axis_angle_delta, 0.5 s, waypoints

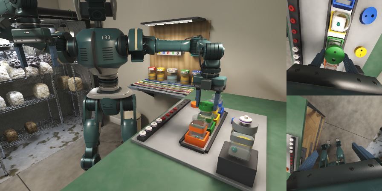R 398 -124 316, 0 0 -100, 0 -100 0, 110. L 380 509 131, 1 -1 -100, 58 81 0, 57. Base. Camera 973 294 390, -94 -6 -34, -5 100 -3

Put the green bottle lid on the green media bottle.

right position: 0.0 0.0 0.0
left position: 0.0 0.0 -0.9; gripper: 5.1
base: 0.0 0.0 0.0
